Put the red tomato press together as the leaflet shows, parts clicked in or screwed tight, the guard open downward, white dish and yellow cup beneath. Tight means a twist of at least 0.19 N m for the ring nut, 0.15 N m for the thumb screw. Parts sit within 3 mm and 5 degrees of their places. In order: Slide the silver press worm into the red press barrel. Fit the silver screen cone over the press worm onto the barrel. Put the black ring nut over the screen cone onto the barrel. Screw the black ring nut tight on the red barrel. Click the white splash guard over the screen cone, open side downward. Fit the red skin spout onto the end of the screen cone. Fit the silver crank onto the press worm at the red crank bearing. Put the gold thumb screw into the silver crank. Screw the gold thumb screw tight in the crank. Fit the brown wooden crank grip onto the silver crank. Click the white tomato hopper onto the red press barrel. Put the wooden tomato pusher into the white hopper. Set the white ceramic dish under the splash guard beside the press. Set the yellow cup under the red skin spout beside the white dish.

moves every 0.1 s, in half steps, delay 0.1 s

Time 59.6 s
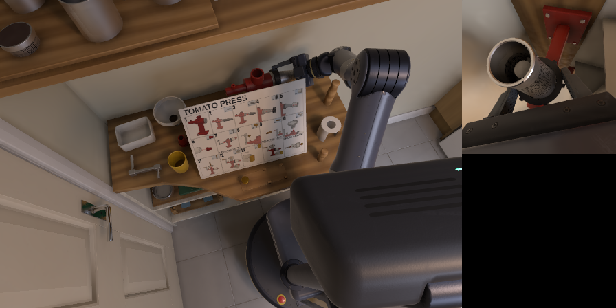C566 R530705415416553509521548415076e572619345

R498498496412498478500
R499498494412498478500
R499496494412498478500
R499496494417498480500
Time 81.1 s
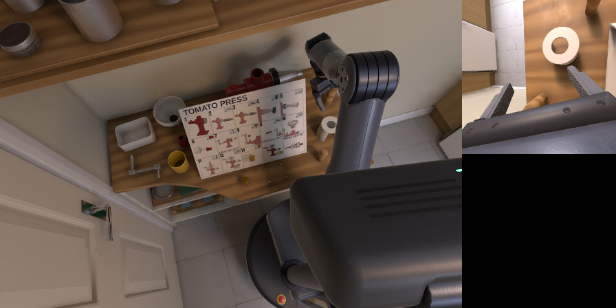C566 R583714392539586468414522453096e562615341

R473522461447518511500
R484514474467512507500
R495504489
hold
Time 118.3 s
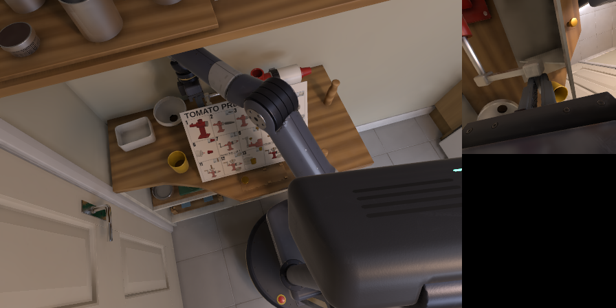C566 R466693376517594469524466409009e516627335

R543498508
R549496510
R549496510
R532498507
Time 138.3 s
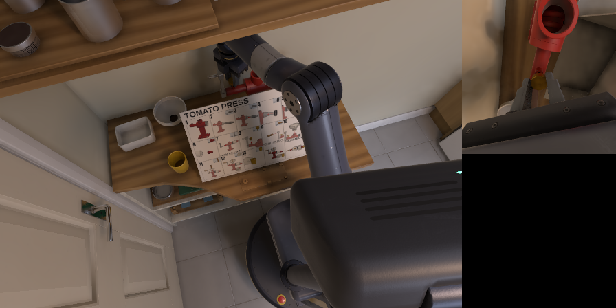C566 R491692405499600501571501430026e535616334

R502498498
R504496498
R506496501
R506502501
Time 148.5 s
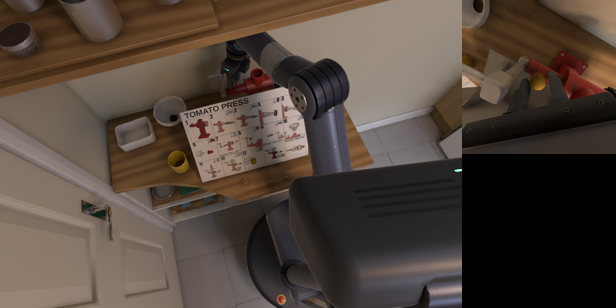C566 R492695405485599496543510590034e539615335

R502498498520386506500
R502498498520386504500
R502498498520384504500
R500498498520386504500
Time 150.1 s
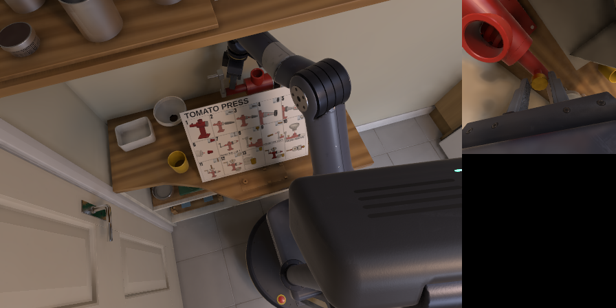C566 R491695405483598496495495400034e539615335

R502498498520386506500
R502498498520384504500
R502498498520386504500
R502498498520388502500
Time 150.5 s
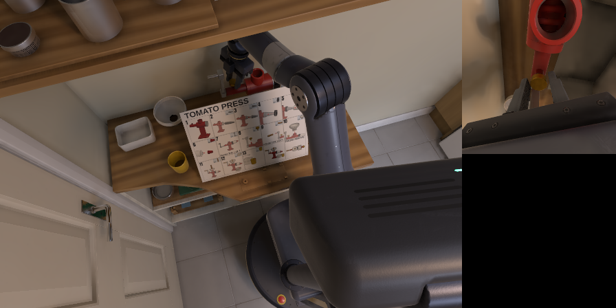C566 R491695405483598496573510433034e539615335

R504498498520386498500
R502498498519392492466
R500498498511434493500
R502500498504478498500
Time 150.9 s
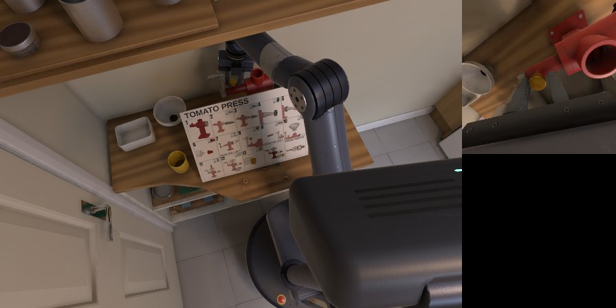C566 R492695405488599497599512511031e538615335

hold
R504500498500500500500
hold
hold
R504500498494550499500
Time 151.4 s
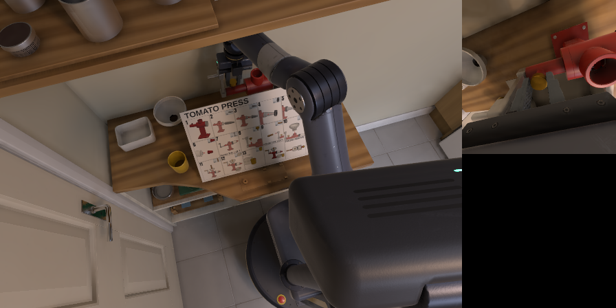C566 R491695405489599498597511522027e537616335

R504500498488598497500
R504500498488612497500
R504500498488614497500
R504500498488616497500
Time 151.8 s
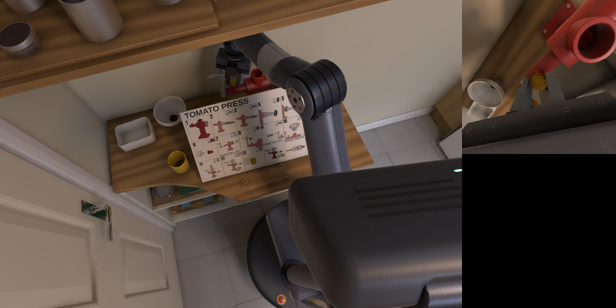C566 R491695405490599498593509464027e537616335

R504500498486616499500
R504498498486614499500
R504498498486616497500
R504498498486614495500
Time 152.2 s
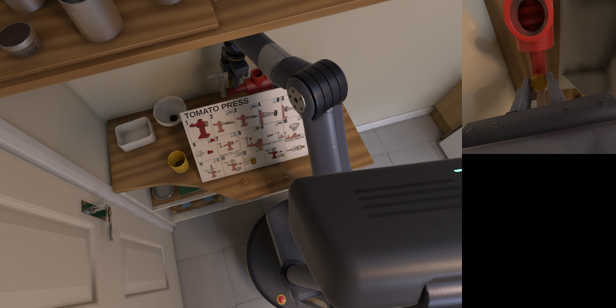C566 R491695405489599498531502405027e538615335

R504498498486616497500
R504498498486614499500
R504498498484616499500
R504498498484616501500
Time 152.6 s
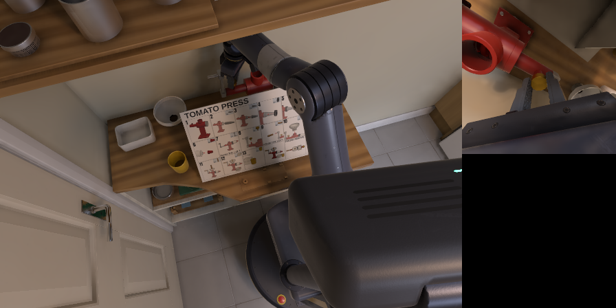C566 R491695405490599500447494415027e538615334

R502498498486614501500
R504498498486614501500
R504498500486616501500
R504498500488616501500
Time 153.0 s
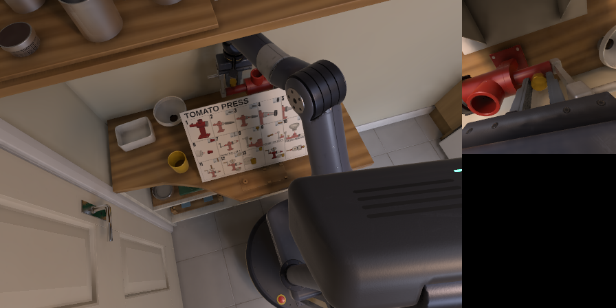C566 R491695405491600499401491487027e537616335

R504498500488614501500
R504498500488614499500
R504498500488616497500
R504498500488614497500
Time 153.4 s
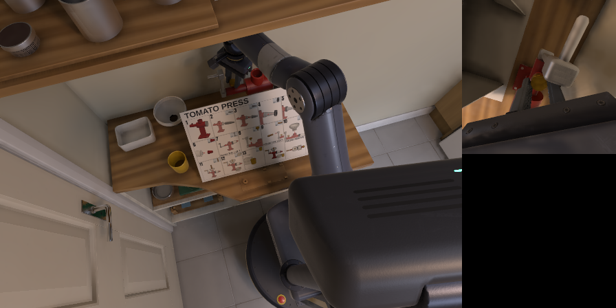C566 R491695405489599498428494569027e538616335

R506498499486616497500
R506498499486616497500
R506498499486614497500
R504498498486614497500
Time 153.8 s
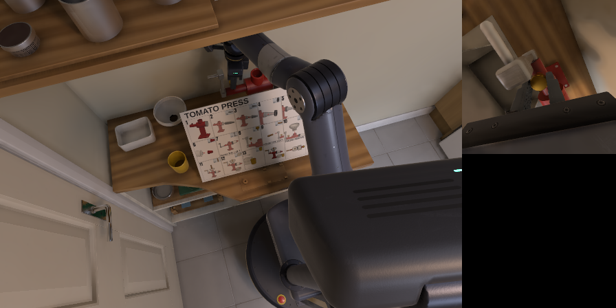C566 R491696405489599499507502600026e538615334

R504498498486608499510
R504498498490564501508
R504498498494522501500
hold
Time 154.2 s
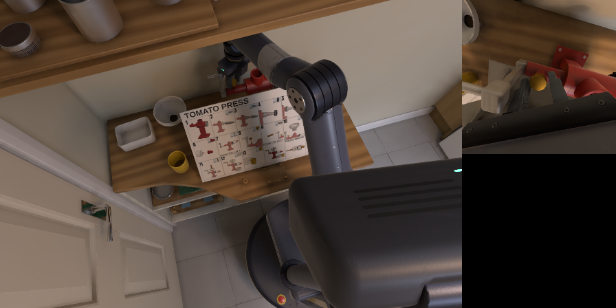C566 R492696405490599499571508570035e538615335

R502498498500492502500
R502498498505452509500
R502498498511408515500
R500498498513390513500
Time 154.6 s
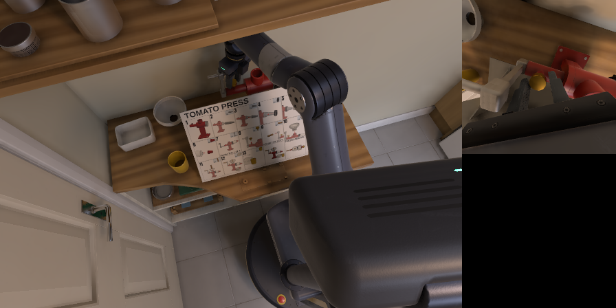C566 R492696406487599498560510579035e538615335

R500498498517386508500
R502498498520386506500
R502498498520386504500
R502498498520386504500
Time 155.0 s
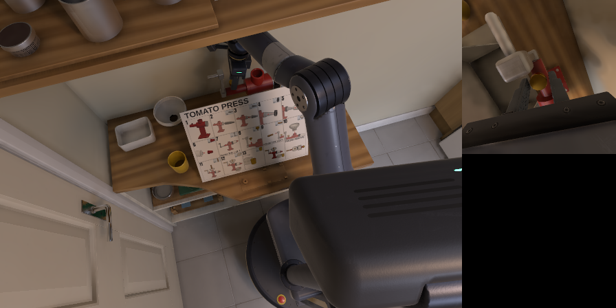C566 R491696405483598496479500598035e539615335

R502498498520384506500
R502498498520384506500
R502498498522386504500
R502498498522386504500
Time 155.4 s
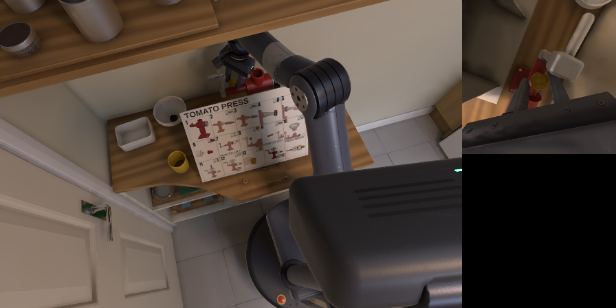C566 R491696405483598496418488555035e539615335

R502498498520388504500
R502498498520388504500
R502498498520384504500
R502498498520386504500
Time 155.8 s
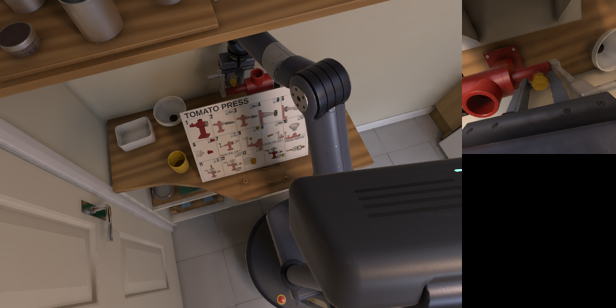C566 R491695405483598497410483460035e539615335

R502500498520386506500
R502498498520388506500
R502498498520388504500
R502498498520386504500
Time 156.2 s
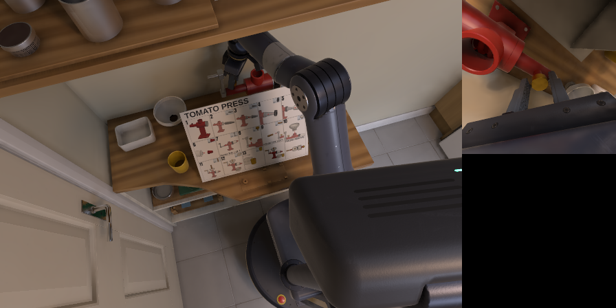C566 R491696405482598496473491404035e539615335

R502498498520386504500
R502498500522386504500
R502498498520388504500
R502498498520386504500
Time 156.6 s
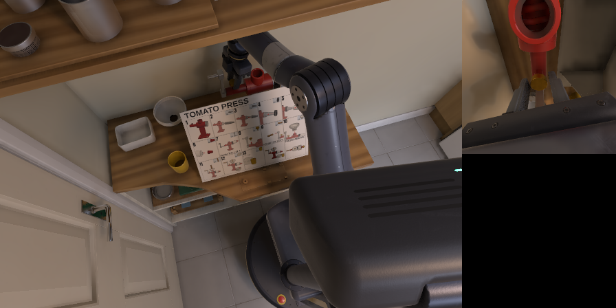C566 R491695405483598496557507418035e539615335

R502500498520384502500
R502500498518386498500
R502498498517394493466
R502498498513436493500
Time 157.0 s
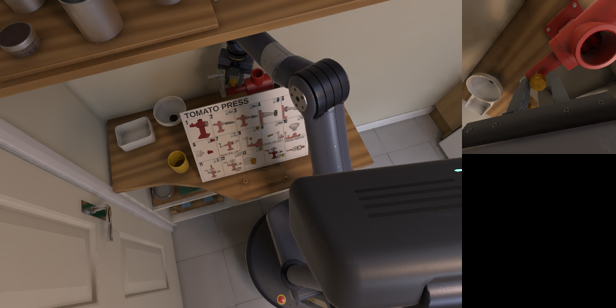C566 R492696405486599496599514492035e538616335

R502498498504478496500
R504498498500496500500
hold
hold
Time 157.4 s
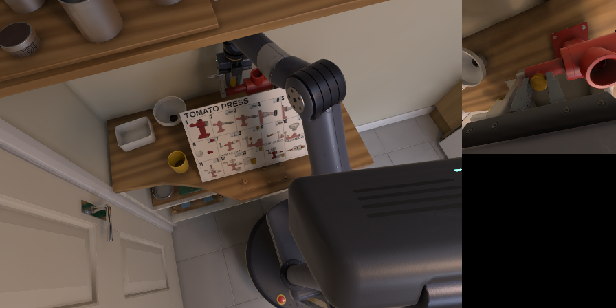C566 R491695405490599498597511522027e537616335

R504498498494550499500
R504498498490598499500
R504500498488614499500
R504500498488614499500
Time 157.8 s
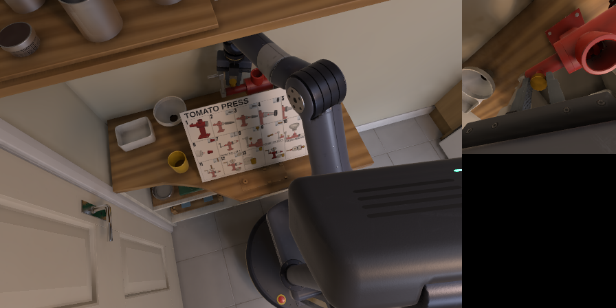C566 R491695405490599498599510496027e537616335

R504498498486614497500
R504498498486616497500
R504498498486616497500
R504498498488614497500
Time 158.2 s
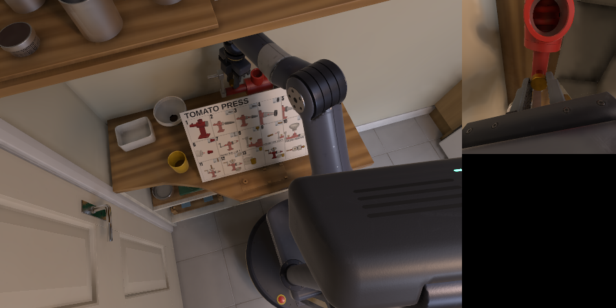C566 R491696405489599498551504414027e538616335

R502498498486614497500
R502498498486616497500
R502498498484616499500
R504498498484614501500
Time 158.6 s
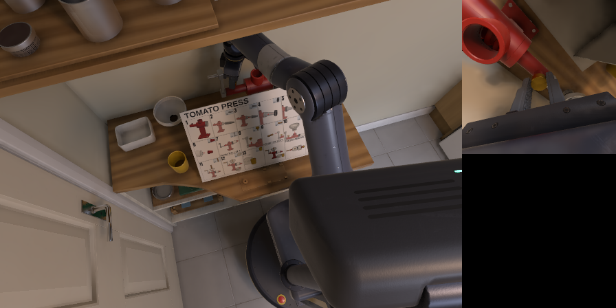C566 R491696405490600499466496406027e537615334

R504500498484616501500
R504500498486614501500
R504500498486614501500
R504500498486614501500
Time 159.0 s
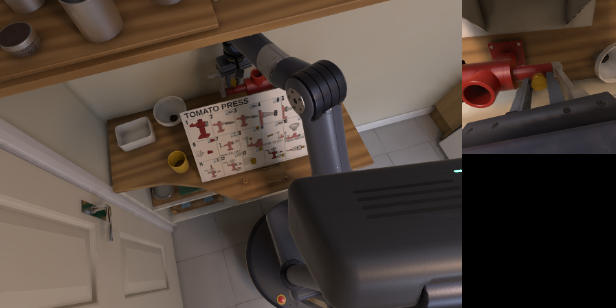C566 R491696405491600499406491466027e537615334

R504500500486616501500
R504500500486616501500
R504500500488614499500
R504500500488614497500
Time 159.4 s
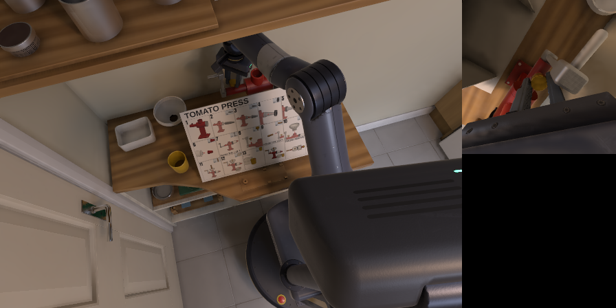C566 R491696405490599498409492542027e537616335

R504500500488614497500
R506500501488616497500
R506500499486616497500
R504500498486616497500
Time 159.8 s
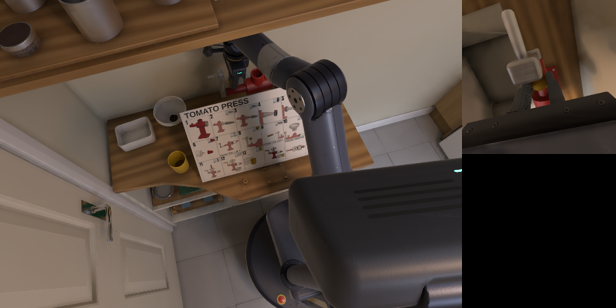C566 R491696405489599498485500599027e538615335

R504500498486614497500
R504500498486606499510
R504500498488564501507
R504500498494524501500
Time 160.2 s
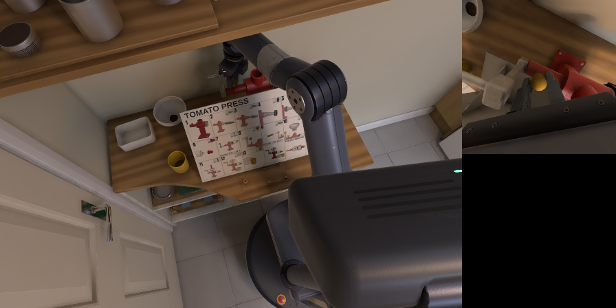C566 R491696405490599500557506582027e537615334

hold
R502498496500492502500
R502498498503452508500
R502498498509408515500
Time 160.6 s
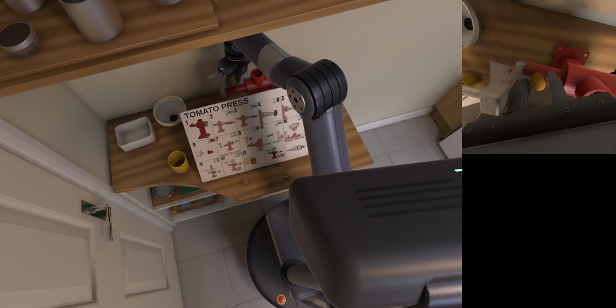C566 R492696405489599498570509570034e538615335

R502498498515390513500
R500498498517388508500
R500498498520386506500
R502498498520384504500
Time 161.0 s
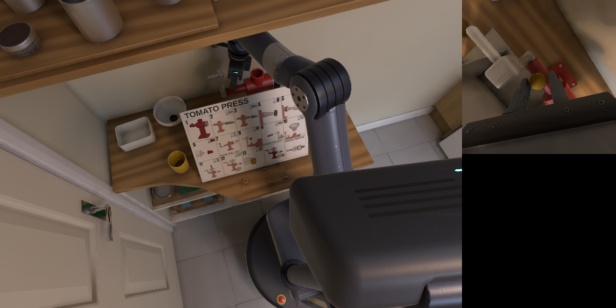C566 R492696405483598496501504600034e539615335

R504498498520386504500
R502498498520386506500
R502498498520386506500
R502498498522386504500
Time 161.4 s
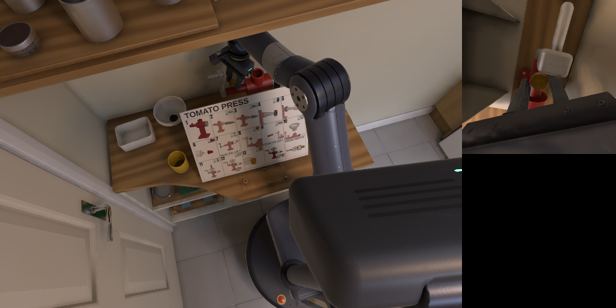C566 R491696405483598496431491572034e539615335

R502498498522386504500
R502498498520386504500
R502498498520386504500
R502500498520384504500
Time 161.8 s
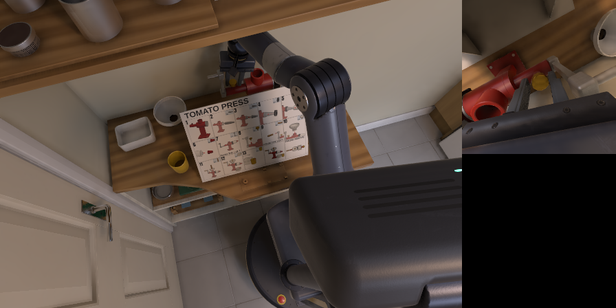C566 R491696405483598496403482481034e539615335

R502498498520386504500
R502498498520386504500
R502498498520384506500
R502498498520384506500
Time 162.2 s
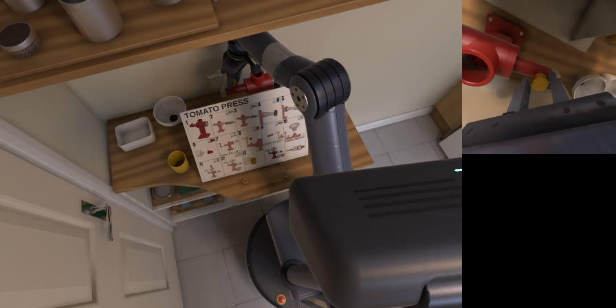C566 R492696405483598496444487418034e539615335

R502498500522386504500
R502498498522386504500
R502498498520386504500
R502498498518386502500
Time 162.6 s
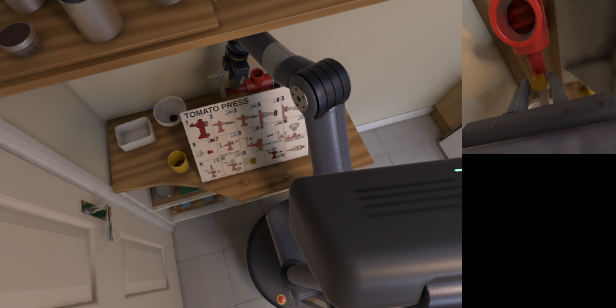C566 R491696405483598496529502404034e539615335

R502500498518388496500
R502500498519396492466
R502498498511434495500
R502498498504476498500
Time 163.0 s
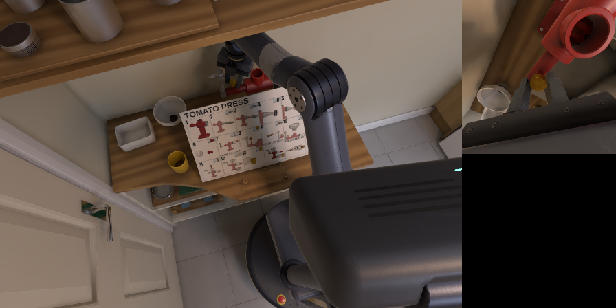C566 R492696405487599497591510460033e538616335

hold
hold
hold
R504498496494548499500
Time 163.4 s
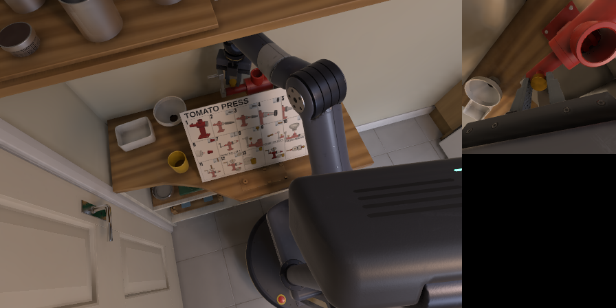C566 R491696406489599498597510480027e537616335

R504498496490594497500
R504498496488610497500
R504498498488612497500
R502498498486612499500
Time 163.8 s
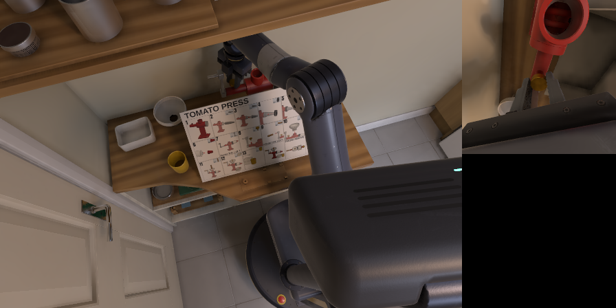C566 R491696406489599499564506423027e537616335

R502498498486610499500
R502498498486612497500
R502498498486612497500
R502498498486610499500
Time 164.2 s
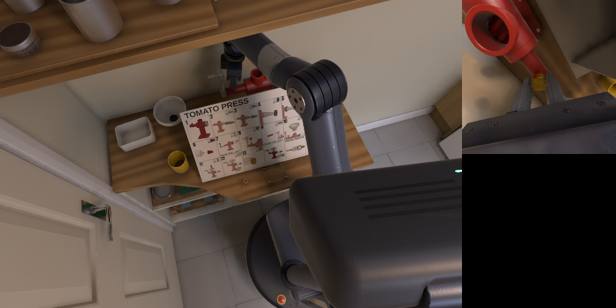C566 R491696405490599499484497401027e537615335

R502500498486610499500
R502500498486610499500
R502500500484610501500
R502500500486610503500
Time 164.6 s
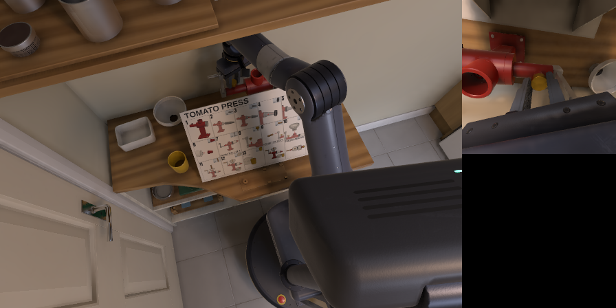C566 R491696405491600500422493438027e537615334

R504500500488610503500
R504500500488612501500
R504500500488610501500
R504500500488608501500
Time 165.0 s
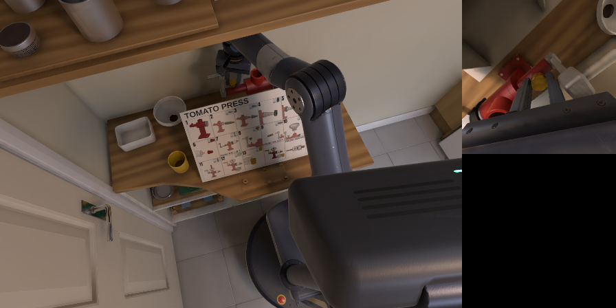C566 R491696405490600498404491528027e537616335

R504500500488602499500
R504500500490584499500
R504500500494570497500
R504500498494562497500
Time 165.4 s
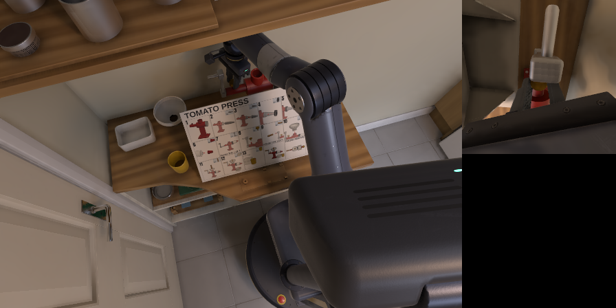C566 R491696405489599498445496584027e537616335

R504498498494554499500
R504498498496534500500
hold
hold
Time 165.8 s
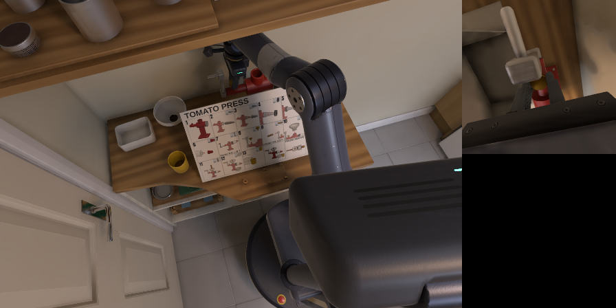C566 R492696405490599498474500596026e537616335

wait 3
R502498496
hold
hold
R502498496500502500510
hold
hold
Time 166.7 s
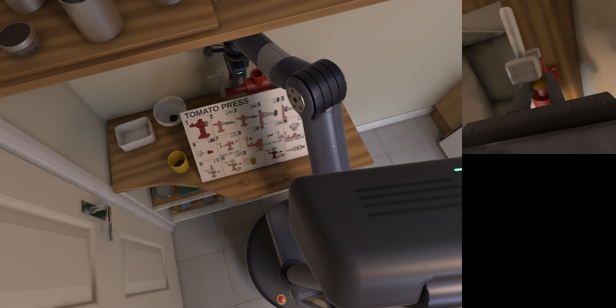C566 R492696405490599498474500597031e537616335

hold
R504486498
R506466499
R508450499
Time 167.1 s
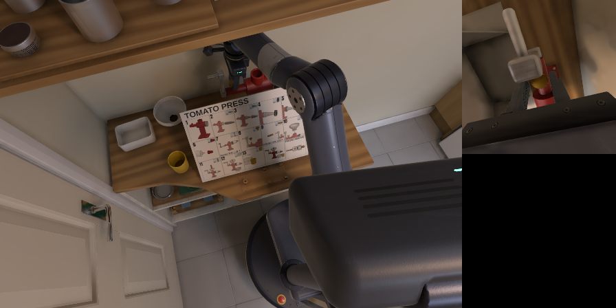C566 R492694405490599498474500597036e538615335

R508446501
R506460501
R504482498
R502494498
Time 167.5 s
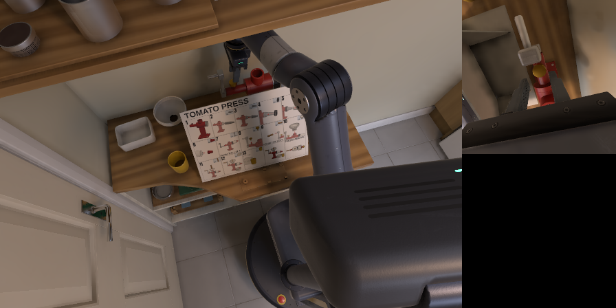C566 R493685405490599498475500597036e539614333

hold
hold
hold
R525496492500498476518
R547492486501498450500
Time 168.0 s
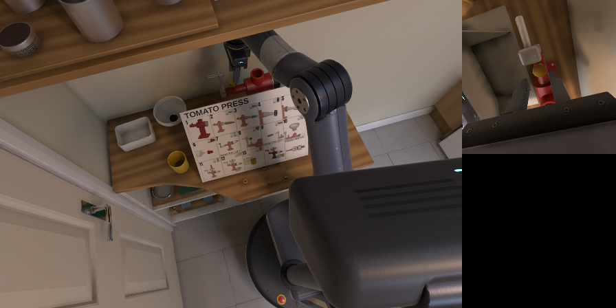C566 R493685405490599498475500597036e539614333

R554484481503500440500
R558474479505502440500
R563462472509504441500
R568454464511506443500
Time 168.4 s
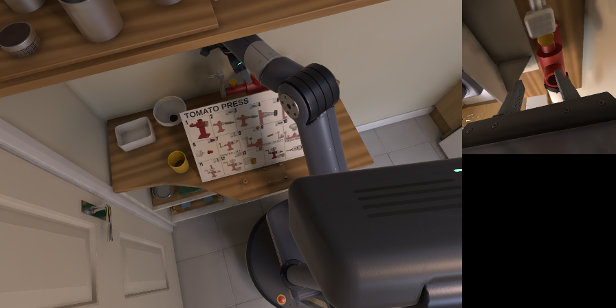C566 R504681402530595500476508597054e533616332

R577450447513506445500
R583452431515506449500
R586466415518506461500
R587486407516504473500
